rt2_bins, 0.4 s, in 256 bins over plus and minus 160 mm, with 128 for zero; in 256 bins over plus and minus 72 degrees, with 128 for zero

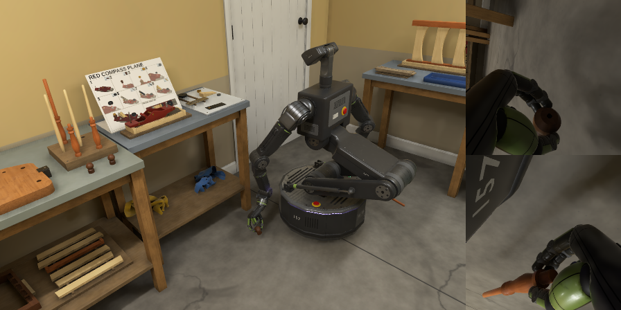R -104 -342 133, -99 13 -10, 10 -3 -99, 16, tips 14 26 124, 23 57 125, 5 57 125, -10 43 56, -22 41 51. L 178 396 73, -48 21 -85, -40 -92 0, 31, tips 15 -24 124, 24 -70 125, 6 -70 125, -10 -43 56, -22 -42 51. Base. Camera -910 1576 1443, 64 -60 -48, -71 -70 -7

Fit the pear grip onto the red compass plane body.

0 128 128 131 128 128 128 252 128 128 128 128 128 128 128 128 128 128 128 128 128 128 128 128 128 130 128 128 128 213 128 128 128 128 128 128 128 128 128 128 128 128 128 128 128 128 128 128
